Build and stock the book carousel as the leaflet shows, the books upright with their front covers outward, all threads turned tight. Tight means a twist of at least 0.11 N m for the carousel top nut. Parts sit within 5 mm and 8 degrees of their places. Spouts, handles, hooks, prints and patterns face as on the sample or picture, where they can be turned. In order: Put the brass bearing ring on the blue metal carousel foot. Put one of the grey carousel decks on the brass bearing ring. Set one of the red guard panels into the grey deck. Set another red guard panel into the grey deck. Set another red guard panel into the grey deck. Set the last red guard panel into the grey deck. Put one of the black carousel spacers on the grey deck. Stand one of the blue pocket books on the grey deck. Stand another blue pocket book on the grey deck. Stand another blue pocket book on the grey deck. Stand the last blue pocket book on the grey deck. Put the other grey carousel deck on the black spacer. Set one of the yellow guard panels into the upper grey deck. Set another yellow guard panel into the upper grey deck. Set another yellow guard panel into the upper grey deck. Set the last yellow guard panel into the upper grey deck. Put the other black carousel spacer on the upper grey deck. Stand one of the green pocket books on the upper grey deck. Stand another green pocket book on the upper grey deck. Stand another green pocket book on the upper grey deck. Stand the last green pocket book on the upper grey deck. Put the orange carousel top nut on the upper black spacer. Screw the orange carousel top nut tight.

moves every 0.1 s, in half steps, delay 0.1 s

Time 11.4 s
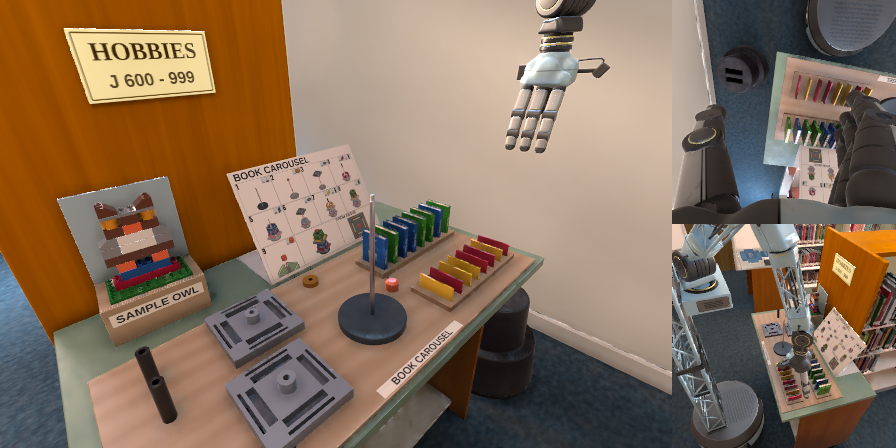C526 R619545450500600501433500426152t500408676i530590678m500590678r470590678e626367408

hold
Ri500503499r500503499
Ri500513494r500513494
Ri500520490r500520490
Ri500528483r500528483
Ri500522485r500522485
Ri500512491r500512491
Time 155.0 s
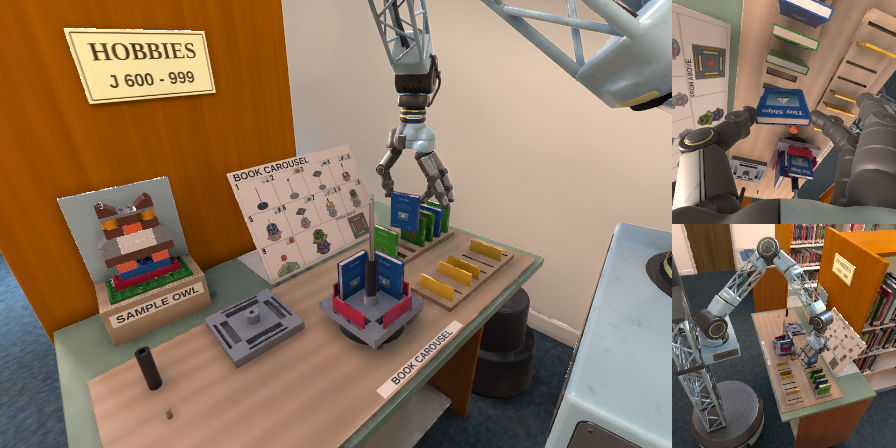C526 R544575450497600498586501449070t500452676i530600674m500545678r470608670e513449359

R459442426506420498500e538424404
R450452421504420498500e542432407
R442464418502420499500r500496502e547438416
R438472417502420499500e553444424
R434476419500420500500r500495502e553450435
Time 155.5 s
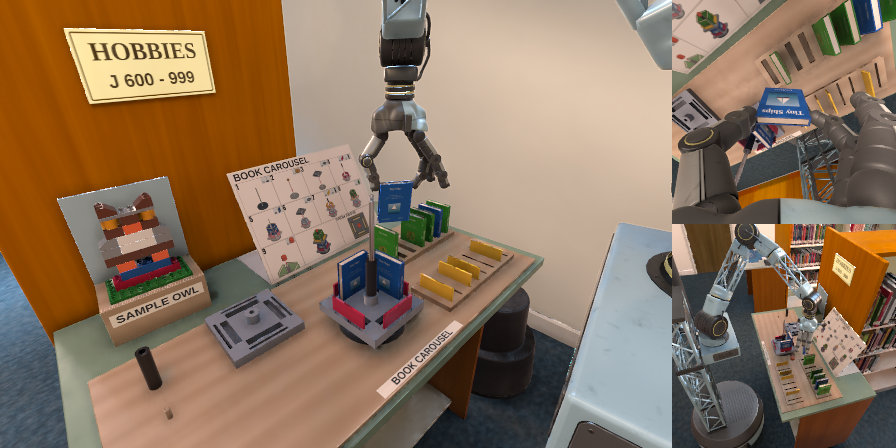C526 R532562431499600501598500519070t500452676i530595676m500545678r470602673e525430336

R432480420498420501500e555456445
R435484421498420501500r500496501e555462454
R439486419498420501500r500496502e553464461
R442490416500420500500
R446494412500422500500
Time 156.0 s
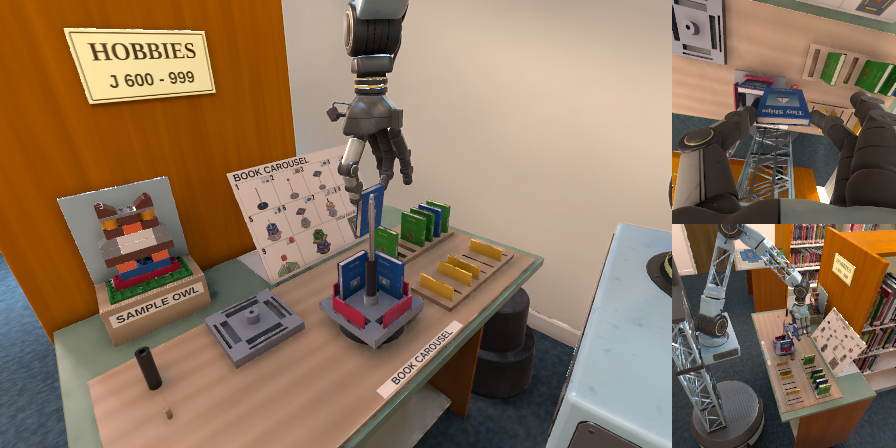C526 R515557410500600501561500579070t500452676i530594676m500545678r470596676e539418322

R453500407499422503500
R460504404497422503500
R468510407499420503500
R475518413500420500500
R486528428499422498500
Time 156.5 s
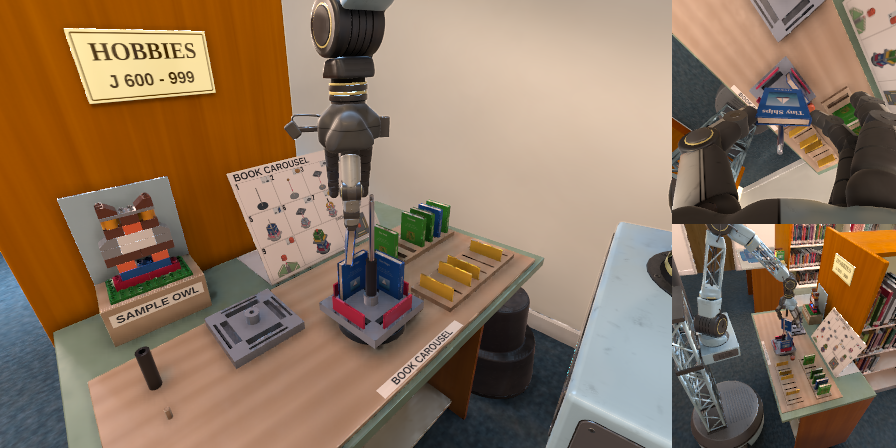C526 R504559386499600501493499600070t500452676i530594676m500545678r470594677e553411316

R494538448500424496500
R504554479501428493500e465514504
R510568503503438492500
R509568511504460494500
R506554510503480497500
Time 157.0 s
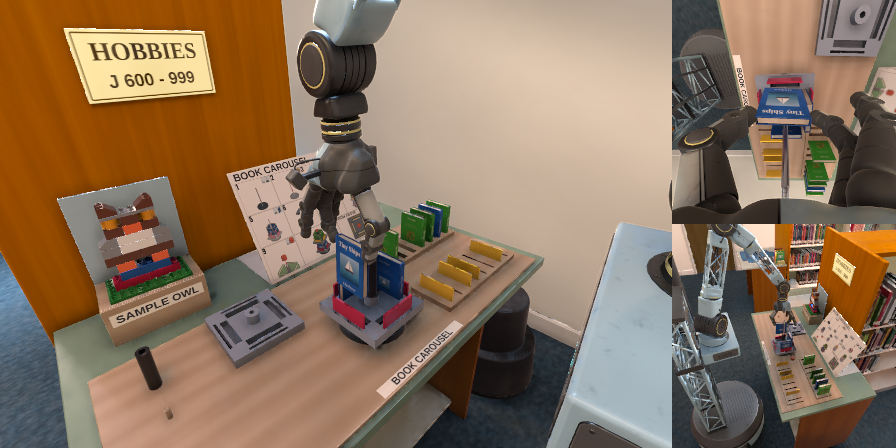C526 R504570378503600503439500579070t500452676i530594676m500545678r470594677e549413316

R506528504
hold
R501500502
hold
hold
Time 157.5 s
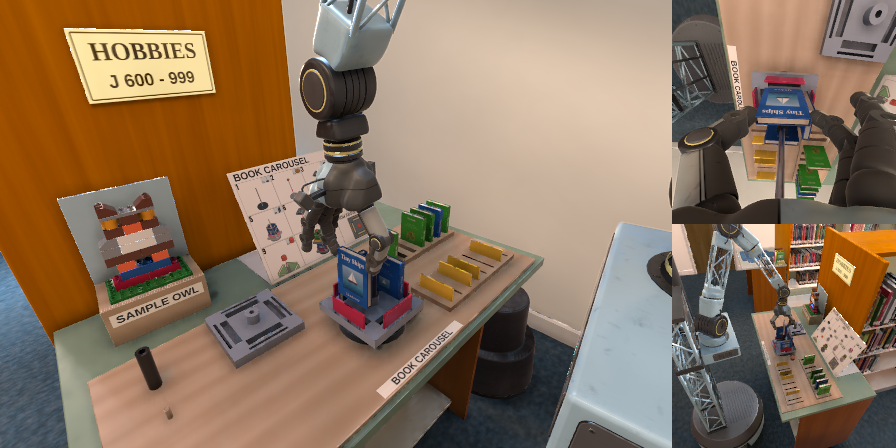C526 R505577379505600504432500573070t500452676i530594676m500545678r470594677e543416319

hold
hold
R499504498502500499500
R497508497504500498500
R496510495506498498500
R497510497
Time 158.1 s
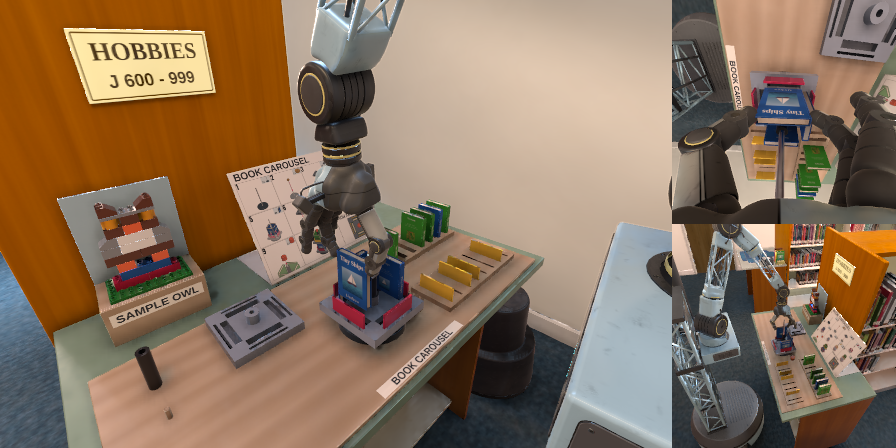C526 R504579379505600506432499573070t500452676i530594676m500545678r470594677e542417318

R498510496504500500500
R499512498
R499512498
R500510500
R501510502
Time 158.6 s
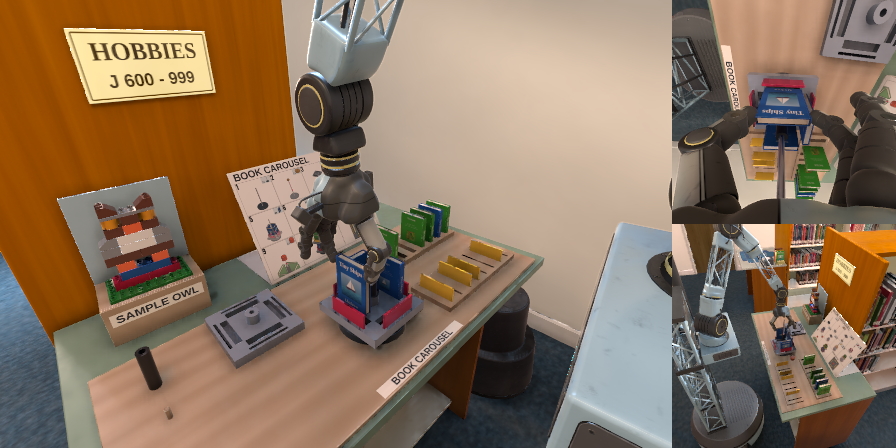C526 R504582378506599509432498573070t500452676i530594676m500545678r470594677e539418317

R500510500
R500512500
R500512500
R500510500
R500510500
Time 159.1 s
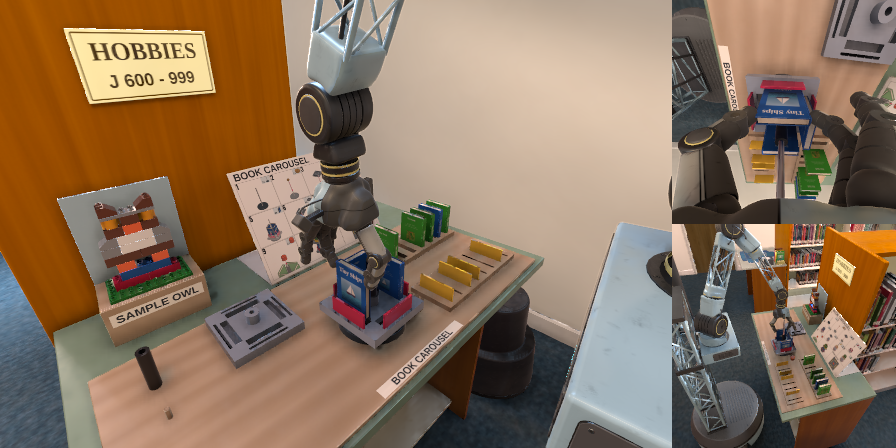C526 R504585378506599509432498573070t500452676i530594676m500545678r470594677e537419318

R500510500
R500512500
R500512500
R500510500
R500510500
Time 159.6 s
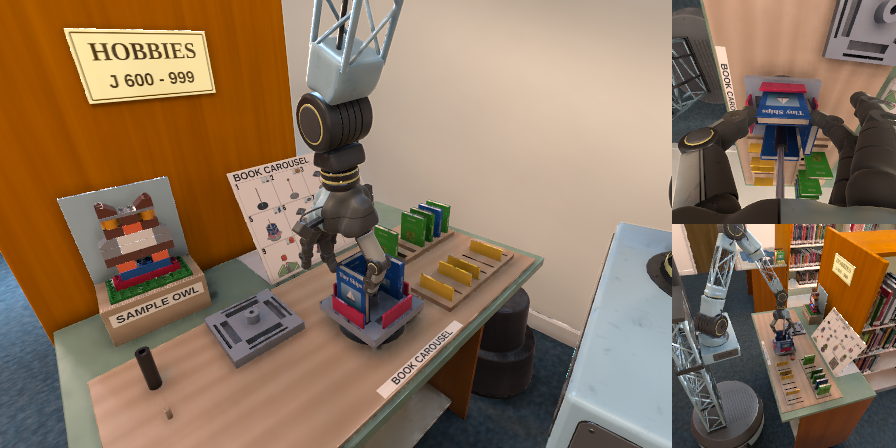C526 R504587378506599509432498573070t500452676i530594676m500545678r470594677e534421319

R502510499
R502512499
R501510502
R500506500
R500500500
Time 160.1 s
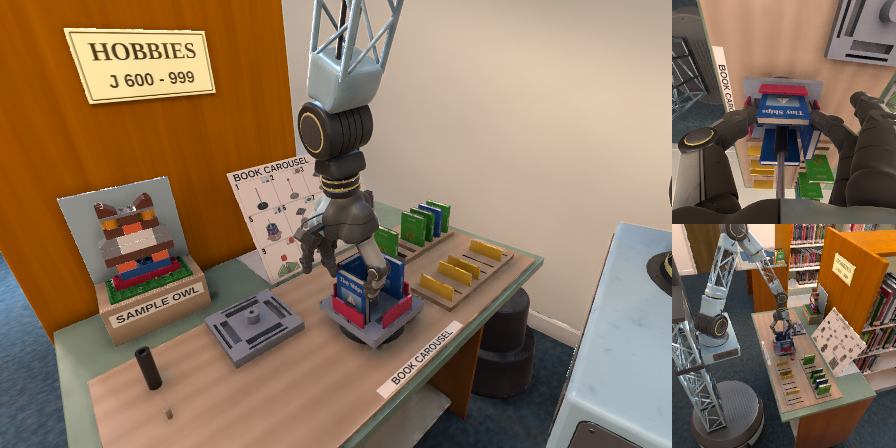C526 R504590378506599509432498573070t500452676i530594676m500545678r470594677e532422320

hold
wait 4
R500498500t500519497m500471493
Rt500508499m500487498
Rt500500499m500500501
Rt500499500m500501500
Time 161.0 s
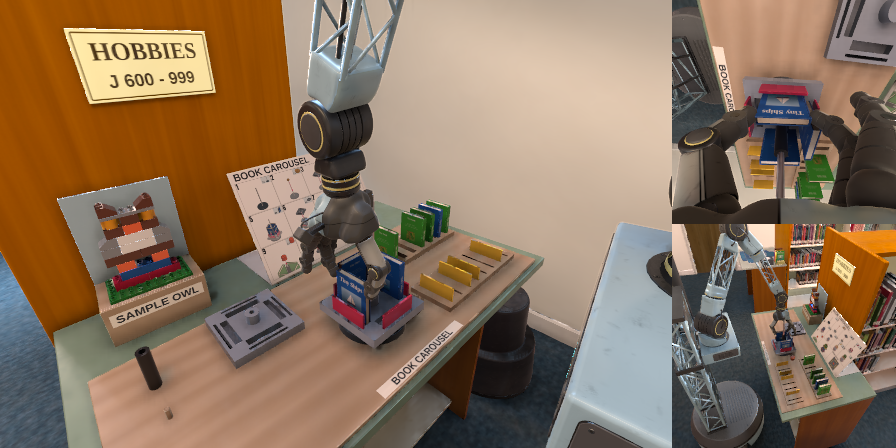C526 R504590378506599509432497573071t500451676i530594676m500545678r470594677e533422320

hold
Rt500499501m500500499
Rt500499501m500501500
Rt500492501i500506498m500506500r500506497
Rt500482501i500518491m500513500r500517491
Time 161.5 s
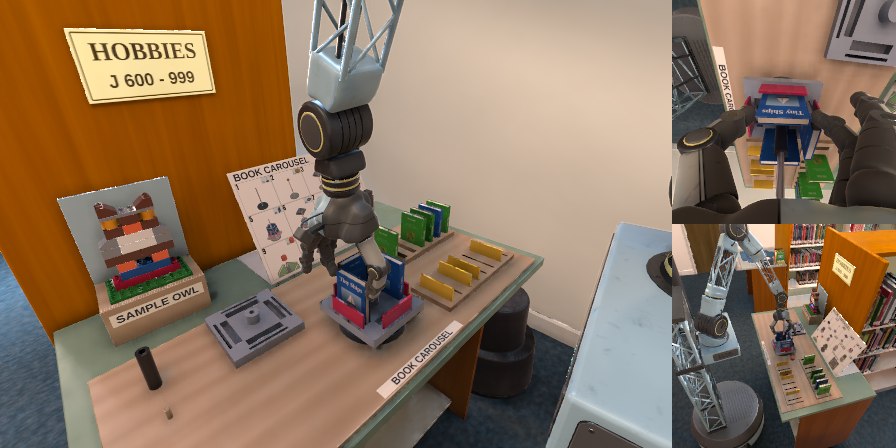C526 R504590378506599509432497573075t500449676i530594676m500548678r470594677e533422320

Rt500481500i500520489m500516500r500517491
Rt500485499i500516489r500516490
R500496500i500511491r500513490
R500478500i500510492r500511491
R500456500t500503499i500509493m500498500r500510492
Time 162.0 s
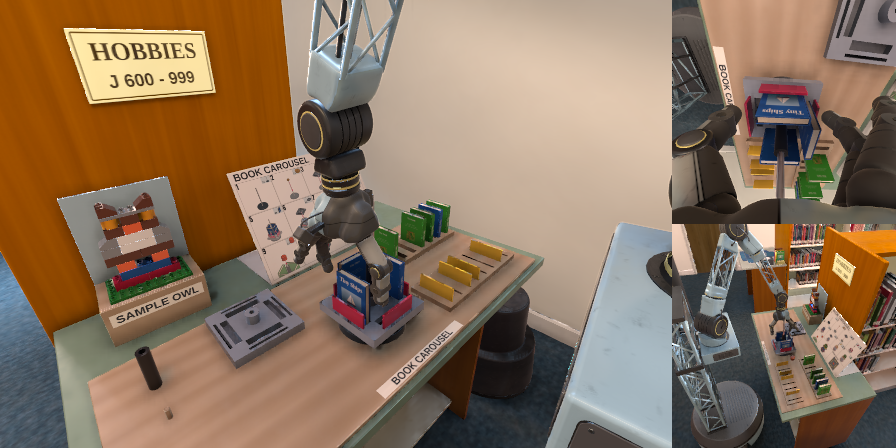C526 R504589378506599509432498573112t500428676i530618662m500564678r470617663e533422320

R501430502501508497500t500507500m500495500r500506495
R500414504503520497500t500510500
R502402510502538495500t500511500m500495500
R510398520503552492500t500509500m500495500e544478460
R530406535501564493500t500503500m500499500e536484472
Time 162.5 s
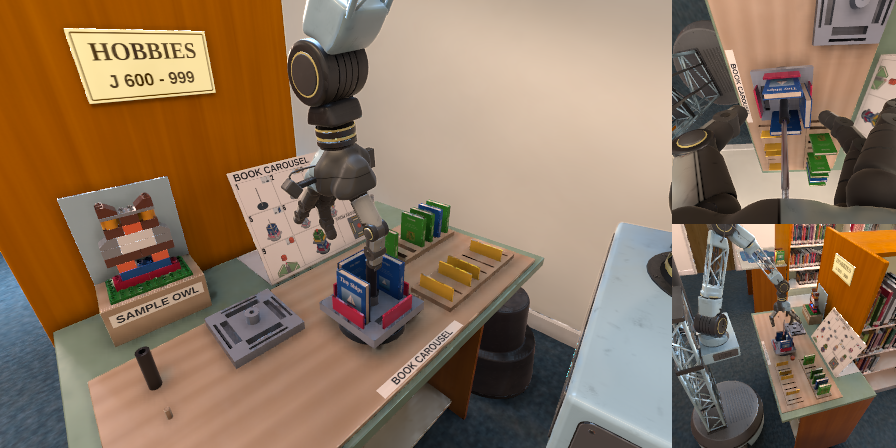C526 R504569379509599508447498585097t500439676i530625657m500559678r470625657e545415313

R547420546501570493500i500498501m500491500r500498502
R567446559498570496500t500496500i500499500m500499500r500499500
R579468567500568500500t500500499m500498500r500500499
R582490574501566502500t500500499i500502499m500501500r500501499
R578502578501566502500t500508500i500499502m500488499r500498502
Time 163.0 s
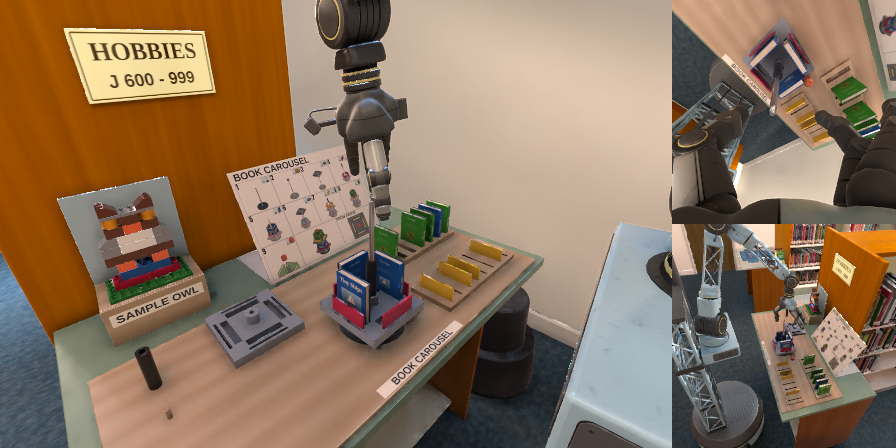C526 R519554393513599501504498600092t500439676i530624657m500554678r470623657e553412312

R571514583501568502500t500502500i500501500m500501500r500501500
R564522586501570502500t500502500m500499500e431534552
R559528586501570502500m500506500
R551532587502570499500
R548534591502572499500
